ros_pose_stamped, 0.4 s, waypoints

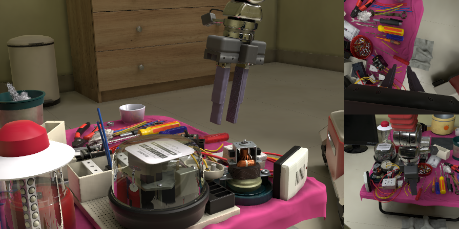R 561 319 59, 16 7 -98, -62 -77 -16, 36. Camera 461 1158 307, 24 -93 -27, -97 -24 -3
pose: {position: {x: 0.5614, y: 0.3189, z: 0.0590}, orientation: {x: -0.939, y: 0.334, z: -0.063, w: 0.061}}
gripper: {position: 0.0363}

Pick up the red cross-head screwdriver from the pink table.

pose: {position: {x: 0.5615, y: 0.3123, z: 0.0592}, orientation: {x: -0.992, y: 0.111, z: -0.035, w: 0.053}}
